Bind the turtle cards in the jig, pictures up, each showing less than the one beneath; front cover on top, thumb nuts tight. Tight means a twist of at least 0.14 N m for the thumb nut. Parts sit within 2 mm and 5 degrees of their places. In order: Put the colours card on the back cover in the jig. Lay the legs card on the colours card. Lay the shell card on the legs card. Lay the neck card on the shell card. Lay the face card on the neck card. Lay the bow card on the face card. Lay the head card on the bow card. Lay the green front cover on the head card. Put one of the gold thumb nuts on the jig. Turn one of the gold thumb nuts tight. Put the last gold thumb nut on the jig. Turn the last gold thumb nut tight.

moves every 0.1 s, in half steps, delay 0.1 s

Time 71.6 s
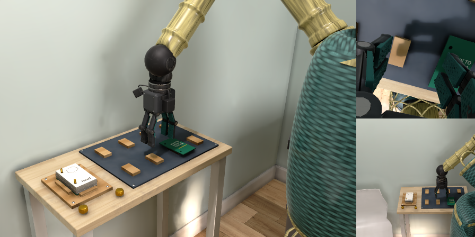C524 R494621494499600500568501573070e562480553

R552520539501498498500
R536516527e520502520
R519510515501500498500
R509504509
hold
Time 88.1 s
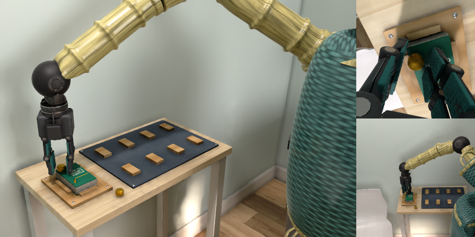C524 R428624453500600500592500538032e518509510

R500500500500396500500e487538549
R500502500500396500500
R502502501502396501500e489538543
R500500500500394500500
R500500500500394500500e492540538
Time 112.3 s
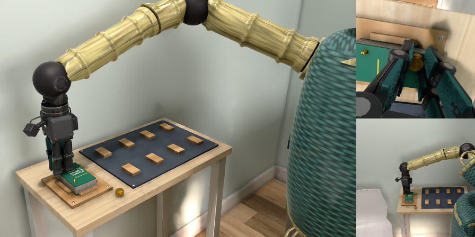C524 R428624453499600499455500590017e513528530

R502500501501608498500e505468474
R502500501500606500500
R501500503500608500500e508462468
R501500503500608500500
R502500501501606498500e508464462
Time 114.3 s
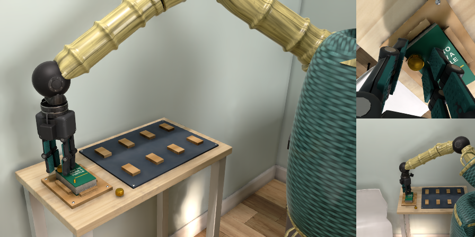C524 R428624453500600500599500485032e518507507

R502498501501434498500e493520534
R502500501503408499500e491532544
R499502502502396501500
R499500502500396500500e492536547
R500498500500394500500
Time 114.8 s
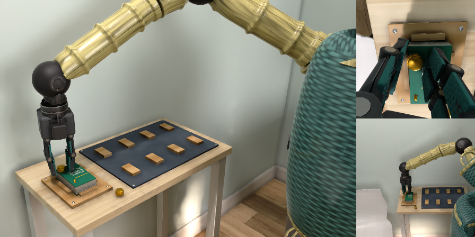C524 R428623453500600500578500562032e516515517

R500502500500396500500e490538542
R501502498500394500500
R502502501500394500500e491538533
R502500501502396501500e492540532
R500500500502396501500
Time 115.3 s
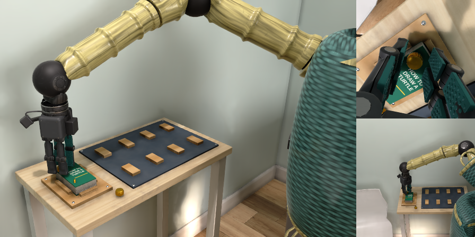C524 R428624453499600500491500600032e514525527

R500500500501394498500e494536523
R501500498501394498500
R500500500500394500500e493536521
R500500500500396500500
R500502500500394500500e496532518
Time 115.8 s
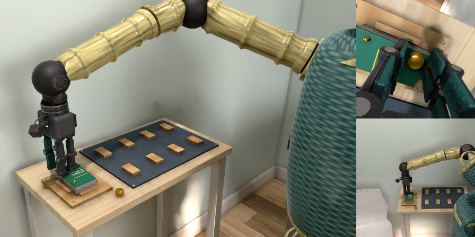C524 R428623453500600500411500546032e512534533

R501502498500394500500e496534518
R500500500502394501500
R500500500502394501500e497528512
R501498498500394500500
R501502503500396500500e495528511
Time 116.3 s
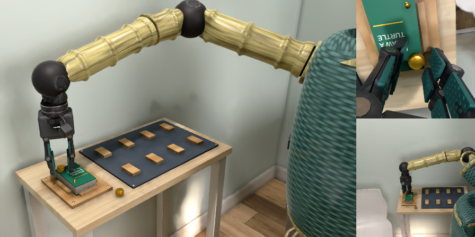C524 R428623453500600500409500458032e511540536

R499500502500396500500
R501500498500394500500e497524507
R501500498500396500500e497526507
R500502500500400500500
R500500500500412500500e498520505
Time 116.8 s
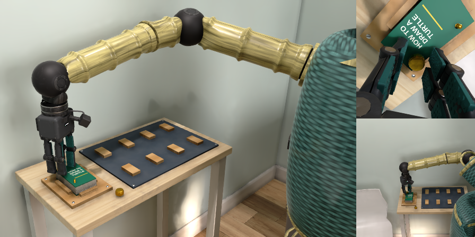C524 R428624453500600500493500400032e510548539

R501500498502430501477
R500500500500468500500
R500500500500506500500
R501502503500528500500
R501504503500540500500e500498500
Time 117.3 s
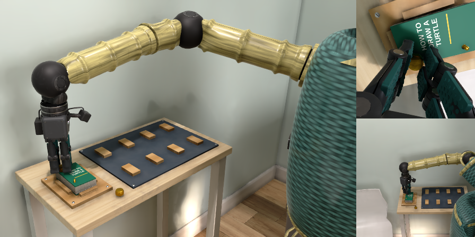C524 R428624453500600500514500401018e510549539

R501504503500564500500
R501504503500588500500e499486493
R501504503501600498500e500484491
R501504503501602498500e501482492
R501504503500602500500e502480495
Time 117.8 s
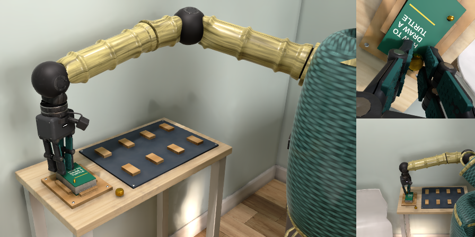C524 R428624453500600499441500419018e511545538

R501502503500604500500
R501502503500604500500e503476493
R503502503503602499500
R503502503501604498500e503474488
R503502503500604500500
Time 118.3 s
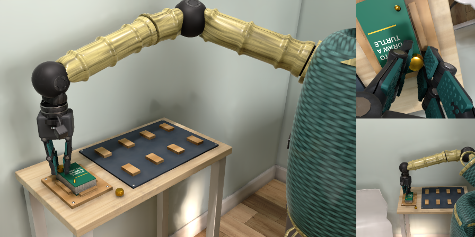C524 R428624453500600499400500501018e511538535

R503502503500604500500e502474486
R503502503501604498500
R501502503501604498500e503470479
R502502501501604498500
R504502502501604498500e504470477
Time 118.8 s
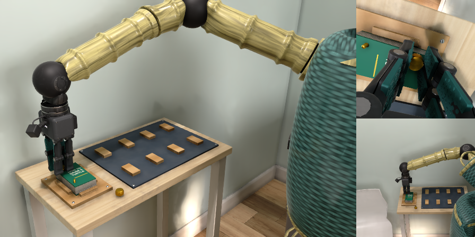C524 R427624453499600500443500583018e513530531

R504502502501604498500
R502502501498604499500e504468476
R502502501500604500500e505470474
R502500501500604500500
R503500499500604500500e508464468
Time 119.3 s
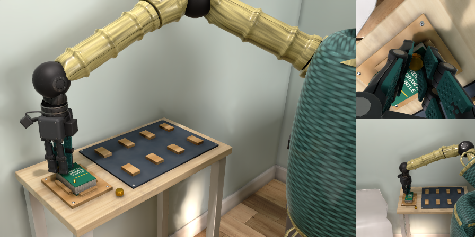C524 R428624453499600500534500594018e514521524

R503500499500606500500
R501500498498604499500
R500500500498592499500e507470466
R500500500500574500500
R500500500500546500500
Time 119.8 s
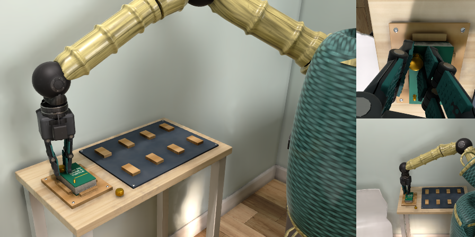C524 R428624453500600500591500542017e516514516

R500500500500520500500
hold
hold
R500500500500504500519
R501500503
